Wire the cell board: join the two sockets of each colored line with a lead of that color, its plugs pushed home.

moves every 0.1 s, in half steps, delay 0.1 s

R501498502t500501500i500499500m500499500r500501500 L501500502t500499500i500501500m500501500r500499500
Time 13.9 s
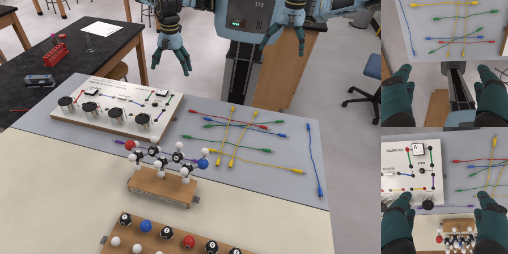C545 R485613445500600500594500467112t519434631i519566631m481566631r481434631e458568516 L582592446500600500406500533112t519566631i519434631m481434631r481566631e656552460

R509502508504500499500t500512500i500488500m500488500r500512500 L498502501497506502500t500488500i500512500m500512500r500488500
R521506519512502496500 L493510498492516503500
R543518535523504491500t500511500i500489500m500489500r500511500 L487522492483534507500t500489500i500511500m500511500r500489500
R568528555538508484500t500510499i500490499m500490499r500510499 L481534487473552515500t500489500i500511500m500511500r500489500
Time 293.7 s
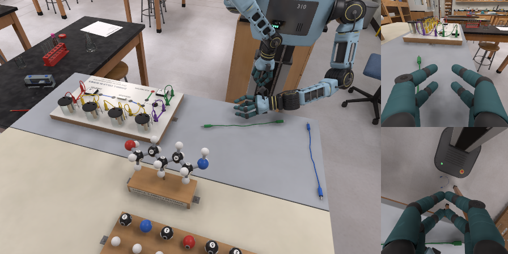C545 R589661495499600503600500507000t519494631i519507630m481507630r481494630e535553489 L556668453407531516517500598024t519520631i519480631m481480631r481520631e674647483

R441454454502502499500t500486501i500512501m500512501r500488501 L500456503
R417434434t500485501i500514501m500514501r500486501 L500444503
R399422420503502500500m500510501 L500444503498500501500
R398418419503502500500t500496500r500494500e392506589 L501454502
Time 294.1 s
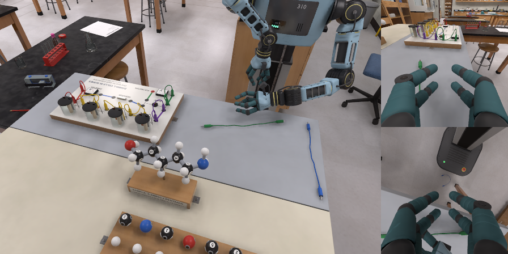C545 R579654487500600504600500506021t519481631i519518631m481518631r481483631e525550496 L556661453407532516517500599024t519520631i519480631m481480631r481520631e674647482

R412430431503502500500i500502500r500498500e415518573 L501470502
R432446448e436524552
R459468471t500501500e464520529
R479484485i500499500
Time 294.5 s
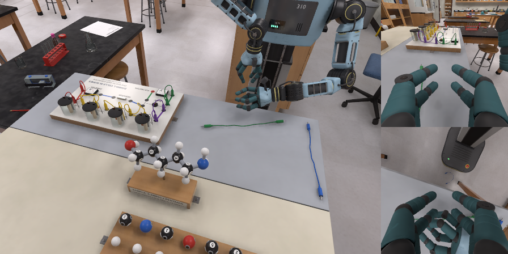C545 R566644476501600505600499505027t519479631i519521631m481520631r481479631e509552509 L556656453406531516517500599024t519520631i519480631m481480631r481520631e675646481

Rt500501500
hold
hold
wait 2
B493497493
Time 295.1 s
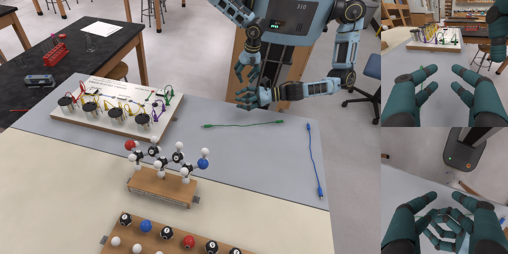C545 R564642475500600505600500505025t519480631i519520631m481520631r481479631e507553510 L556656453406531516517500598024t519520631i519480631m481480631r481520631e675646481

B482493480
B469489466
B458486455
R499496513 B448484445
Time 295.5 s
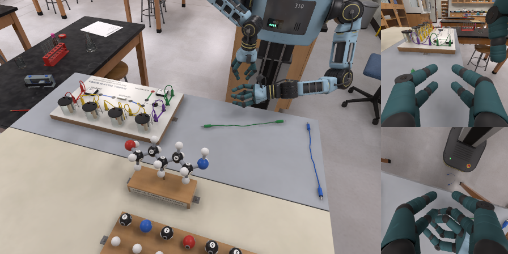C545 R560643484500600506600500500025t519480631i519520631m481520631r481479631e505553524 L551657463407531522523500597024t519520631i519480631m481480631r481520631e671646485

B443482438
B440482435
B441482436
B444483440
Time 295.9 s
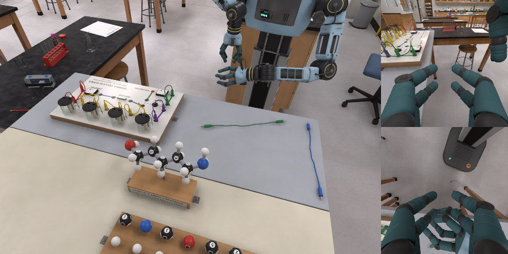C545 R551642522501600505598500482025t519480631i519520631m481520631r481479631e504553569 L538656503413531537540500592024t519520631i519480631m481480631r481520631e660646502

B451484447
B460487456
B471490468
B483494482
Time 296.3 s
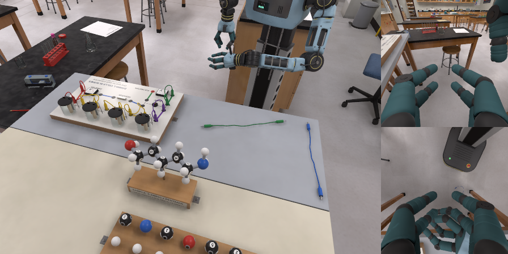C545 R549642556502600505594500467025t519480631i519520631m481520631r481479631e510553609 L533656539420531551554501584024t519520631i519480631m481480631r481520631e653646518

hold
L500502493
hold
hold
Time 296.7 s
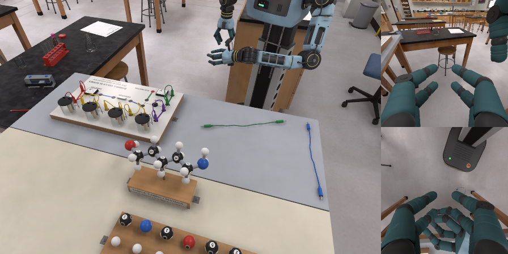C545 R549642562502600505593500464025t519480631i519520631m481520631r481479631e512553617 L533656545421531553556500583024t519520631i519480631m481480631r481520631e652646521

hold
hold
hold
hold
